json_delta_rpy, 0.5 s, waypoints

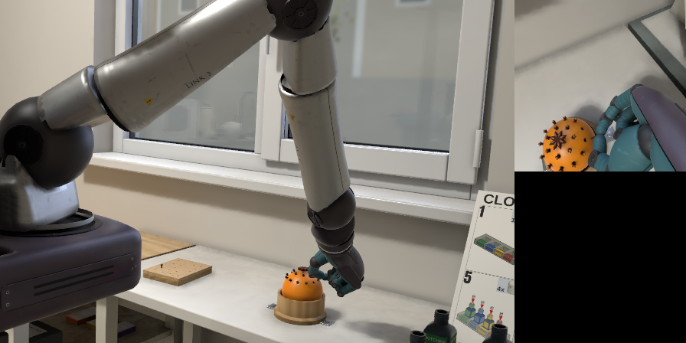R 550 -151 84, 21 66 -72, 75 -58 -31, 0, tips 18 37 106, 20 52 107, 6 45 64, -10 42 58, -21 41 52. Base. Camera -366 -612 410, 82 56 -12, 56 -82 5

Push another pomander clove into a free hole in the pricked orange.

{"arm": {"position": {"x": 1.3, "y": 5.3, "z": -4.4}, "thumb": {"thumb_x": 0.4, "thumb_y": 3.3, "thumb_z": -1.8}, "index": {"index_x": 0.5, "index_y": -3.2, "index_z": -1.5}, "middle": {"middle_x": 0.0, "middle_y": -0.1, "middle_z": 0.6}, "ring": {"ring_x": 0.7, "ring_y": -0.6, "ring_z": 0.4}, "little": {"little_x": 0.4, "little_y": 0.0, "little_z": -0.1}}}
